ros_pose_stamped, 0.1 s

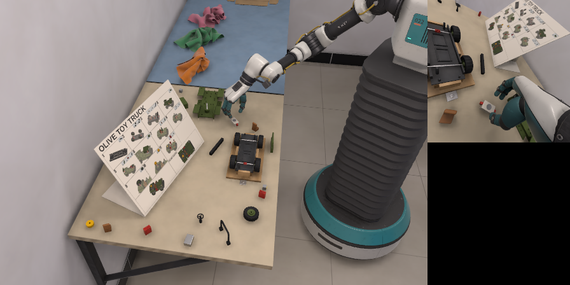R 467 -508 843, 0 0 -100, 93 -38 0, 38, tips 15 20 124, 24 73 125, 6 73 125, -10 40 66, -21 39 60. Base. Camera 1466 233 1877, -54 -47 -70, -65 76 -1
pose: {position: {x: 0.4672, y: -0.5080, z: 0.8435}, orientation: {x: 0.830, y: 0.557, z: 0.000, w: 0.002}}
gripper: {position: 0.0378}
thumb: {thumb_x: 0.0147, thumb_y: 0.0202, thumb_z: 0.1242}
index: {index_x: 0.0241, index_y: 0.0732, index_z: 0.1255}
middle: {middle_x: 0.0064, middle_y: 0.0729, middle_z: 0.1254}
ring: {ring_x: -0.0100, ring_y: 0.0400, ring_z: 0.0655}
little: {little_x: -0.0211, little_y: 0.0395, little_z: 0.0598}
base: {forward: 0.0000, left: 0.0000, turn_left: 0.000}

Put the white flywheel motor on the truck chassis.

pose: {position: {x: 0.4681, y: -0.5082, z: 0.8288}, orientation: {x: 0.828, y: 0.561, z: 0.000, w: -0.003}}
gripper: {position: 0.0381}
thumb: {thumb_x: 0.0145, thumb_y: 0.0205, thumb_z: 0.1241}
middle: {middle_x: 0.0064, middle_y: 0.0730, middle_z: 0.1254}
ring: {ring_x: -0.0100, ring_y: 0.0401, ring_z: 0.0656}
little: {little_x: -0.0208, little_y: 0.0394, little_z: 0.0598}
base: {forward: 0.0001, left: 0.0000, turn_left: 0.000}
